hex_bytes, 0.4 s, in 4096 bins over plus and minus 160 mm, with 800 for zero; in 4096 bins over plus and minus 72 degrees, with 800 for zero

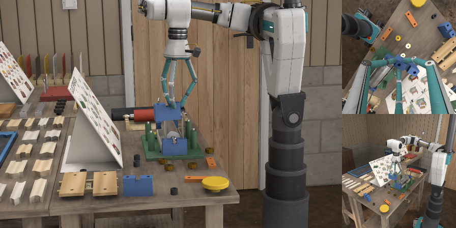R 5 394 1731, -5 100 -2, -97 -6 -25, 22, tips 0 -16 198, 16 10 199, -16 9 199. Base. Camera 588, -1 24 97, 100 2 0

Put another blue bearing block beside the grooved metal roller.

6437047777E77F98A6F51800800800800800800800800800800800800
